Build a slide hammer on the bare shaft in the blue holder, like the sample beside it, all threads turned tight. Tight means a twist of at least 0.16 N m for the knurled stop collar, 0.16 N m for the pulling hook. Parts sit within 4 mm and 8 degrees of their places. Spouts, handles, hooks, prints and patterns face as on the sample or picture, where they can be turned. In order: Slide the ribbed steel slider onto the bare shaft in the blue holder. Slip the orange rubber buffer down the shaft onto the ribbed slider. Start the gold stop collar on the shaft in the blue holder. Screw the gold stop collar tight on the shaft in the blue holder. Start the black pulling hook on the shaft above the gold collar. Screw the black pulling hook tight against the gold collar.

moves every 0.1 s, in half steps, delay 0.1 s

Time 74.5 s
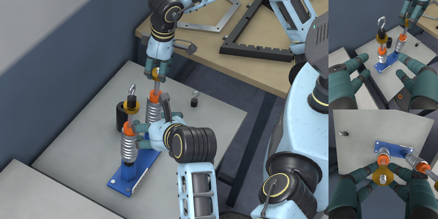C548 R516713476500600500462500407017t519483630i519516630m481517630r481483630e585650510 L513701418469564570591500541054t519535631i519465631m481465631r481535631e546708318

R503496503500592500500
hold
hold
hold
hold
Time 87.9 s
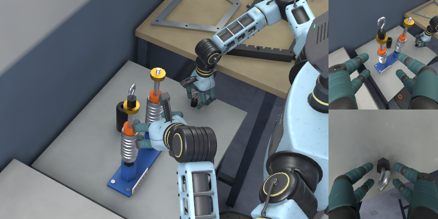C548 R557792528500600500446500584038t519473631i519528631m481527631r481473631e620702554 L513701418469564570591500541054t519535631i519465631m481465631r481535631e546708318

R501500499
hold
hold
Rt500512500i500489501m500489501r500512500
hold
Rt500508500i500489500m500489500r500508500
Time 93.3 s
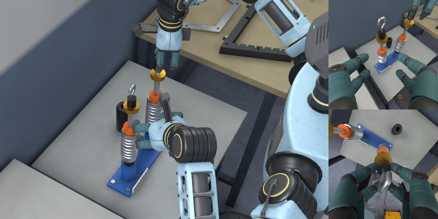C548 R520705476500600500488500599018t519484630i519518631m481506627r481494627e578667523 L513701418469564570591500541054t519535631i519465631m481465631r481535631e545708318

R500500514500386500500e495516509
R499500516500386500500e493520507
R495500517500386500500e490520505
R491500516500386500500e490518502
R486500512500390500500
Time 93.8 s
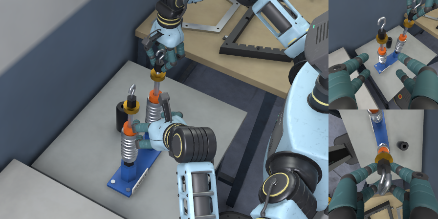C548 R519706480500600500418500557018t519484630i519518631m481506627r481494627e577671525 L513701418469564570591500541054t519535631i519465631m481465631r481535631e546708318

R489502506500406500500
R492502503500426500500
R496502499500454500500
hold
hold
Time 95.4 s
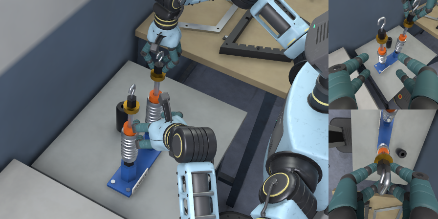C548 R518707480500600500409500541018t519484630i519518631m481506627r481495627e576673526 L513701418469564570591500541054t519535631i519465631m481465631r481535631e546708318

R515502484500638500500i500473487e510478493
R511502483500636500500e507478490
R508500480500636500500e505476486
R502500480500636500500e502476483
R498502482500638500500e501476479
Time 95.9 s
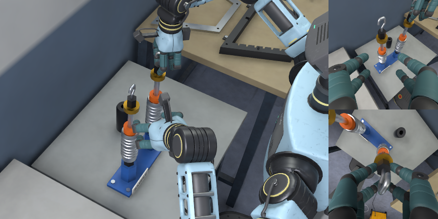C548 R520707476500600500487500599018t518484631i519518631m481506627r481495627e578668524 L513701418469564570591500541054t519535631i519465631m481465631r481535631e546708318

R494500483499638501500e501476476
R490500485499636501500e499476475
R487500488499636501500e498478473
R486500492500636500500e498480473
R483500495500638500500e498480470
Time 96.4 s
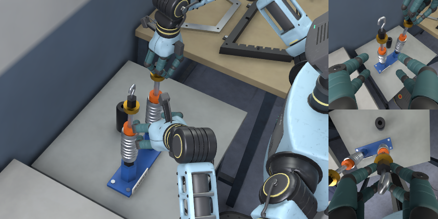C548 R519707472500600500578500563018t518484631i519518631m481506627r481495627e579662519 L513701418469564570591500541054t519535631i519465631m481465631r481535631e546708318

R482500499500638500500e499480472
R483500503499636501500i500474488m500488494r500512494e501480473
R483500509500636503500
R485500513500636503500
R488500516500636500500
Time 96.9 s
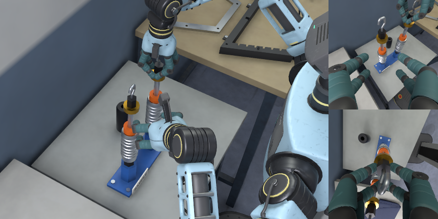C548 R514708472500600500594500467018t518484631i519518631m481506627r481495627e579658513 L513701418469564570591500541054t519535631i519465631m481465631r481535631e545708318

R491500519500636500500
R494500521500636500500
R498500523501636501500e514478483
R502500524500636503500e516476482
R508500524500636503500t500515494i499475488m500489494r500511494e519474485
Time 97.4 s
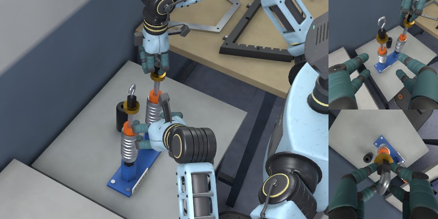C548 R511708475501600500521500402018t518484631i519518631m481506627r481495627e580654510 L513701418469564570591500541054t519535631i519465631m481465631r481535631e545708318

R511500521499630501500e518478487
R510500515500592500500
R507500510500548500500
hold
hold
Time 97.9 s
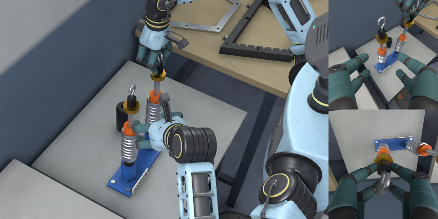C548 R512708479500600500445500417018t518484631i519518631m481506627r481495627e584650507 L513701418469564570591500541054t519535631i519465631m481465631r481535631e545708318

hold
hold
R504500501500496500500t500508497i499487495m500494497r500506497
R503500500500492500500t500499500i500499500m500499500r500499500
R503500500500488500500t500498500i500502500m500502500r500498500
R503500500500488500500t500496500i500504500m500504500r500496500
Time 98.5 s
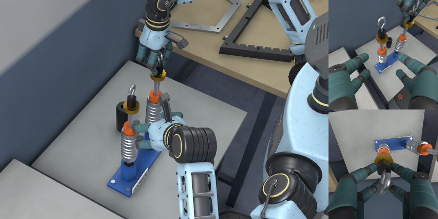C548 R512708479500600500445500416021t518483631i519520631m481506627r481493628e584650507 L513701418469564570591500541054t519535631i519465631m481465631r481535631e545708318

R503500500500488500500t500491500i500508500m500512502r500488502
R501500499500480500500t500493501i500508500m500514503r500486503
R498498493500446500500t500496500i500504500m500513503r500487503
R498498487500406500500i500499500m500509502
R499500483500378500500r500495501
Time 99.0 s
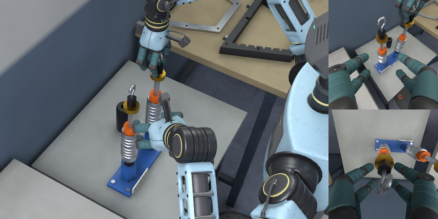C548 R512708478500600500465500406037t518475631i519528631m481521630r481479630e583651508 L513701418469564570591500541054t519535631i519465631m481465631r481535631e545708318

R501500482500368500500m500503500
R506500481500364500500m500502500r500498500
R509498481500362500500e488518513
R514500485500362500500e491516513
R515498487500364500500
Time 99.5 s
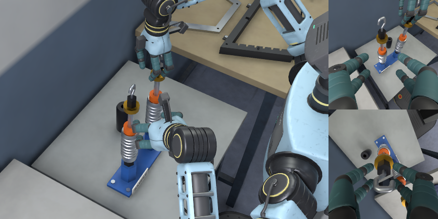C548 R512708474500600500560500420035t518475631i519526631m481525631r481475631e579656511 L513701418469564570591500541054t519535631i519465631m481465631r481535631e545708318

R520500491500364500500
R522500494500362500500
R524500498500362500500
R523498502500362500500
R521498506500364500500e499520524
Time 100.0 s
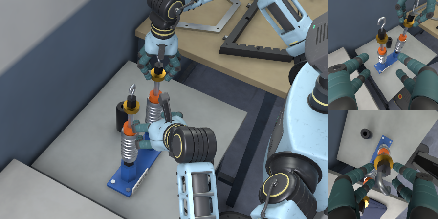C548 R516708472500600500600500510035t518475631i519526631m481525631r481475631e578660516 L513701418469564570591500541054t519535631i519465631m481465631r481535631e545708318

R520500511501364499500e499520524
R520500513501362499500e499520524
R516500518501362499500e499524524
R513500521500362500500e498526523
R508500521499364499500e496528521
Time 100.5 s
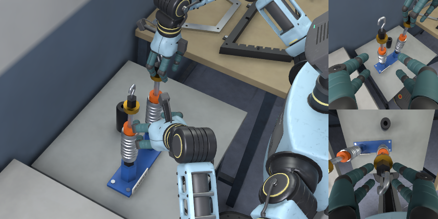C548 R520708474500600500543500590035t518475631i519526631m481525631r481475631e579664521 L513701418469564570591500541054t519535631i519465631m481465631r481535631e546708318

R504498523500364500500e495526517
R501498523501362499500e493524513
R496498521501362499500e492524509
R492498520500362500500e489524506
R489500517500362500500e486526503
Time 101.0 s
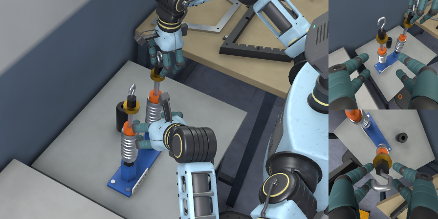C548 R520708479500600500445500584035t518475631i519526631m481525631r481475631e578670525 L513701418469564570591500541054t519535631i519465631m481465631r481535631e546708318

R485498513500362500500e486520498
R483500509500362500500
R483500506500370500500
R489498503500408500500
R496500502
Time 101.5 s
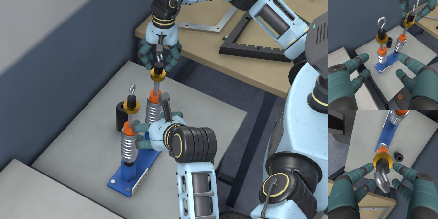C548 R516708481500600499400500499035t518475631i519526631m481525631r481475631e575674525 L513701418469564570591500541054t519535631i519465631m481465631r481535631e546708318

hold
hold
hold
hold
R504498501500504500500t501511500i500488500m500489500r500511500
R504498501500508500500t501506499i500490498m500490498r500510498
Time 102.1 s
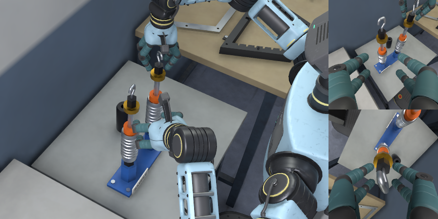C548 R515708481500600499401500487034t518475631i519525631m481525631r481475631e574675525 L513701418469564570591500541054t519535631i519465631m481465631r481535631e546708318

R504498501500510500500t500503500i500496500m500497500r500503500
R504500501501512501500m500496500r500504500
R504498501501512501500t500499500
R506498503500512500500
R504498501500510500500t500509497i500486495m500489496r500511496
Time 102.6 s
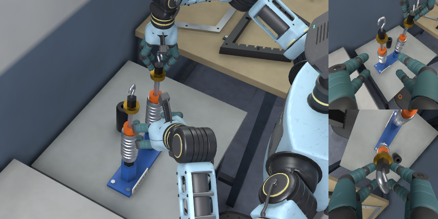C548 R516707481500600500400500495024t518480631i519520631m481516631r481484631e574675525 L513701418469564570591500541054t519535631i519465631m481465631r481535631e546708318

R507500501500518500500t500519492i500471486m500475487r500525487
R511500500499552501500t500527487i500460475m500466477r500534477
R518498498499590501500m500474481r500526481
R522498494499618501500r500526482e514480505
R522498491499630501500m500475483r500525483e514478502
